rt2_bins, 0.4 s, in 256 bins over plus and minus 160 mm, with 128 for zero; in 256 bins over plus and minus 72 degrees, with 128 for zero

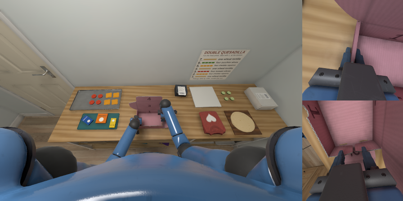R 457 -101 81, 0 0 -100, 100 1 0, 52. L 466 129 33, 57 5 -82, 1 -100 -5, 16. Base. Head 0 57. Camera 95 0 910, 55 0 -84, 0 -100 0

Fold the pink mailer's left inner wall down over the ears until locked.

0 128 128 128 128 128 128 112 128 128 122 129 128 129 224 128 128 128 128 128
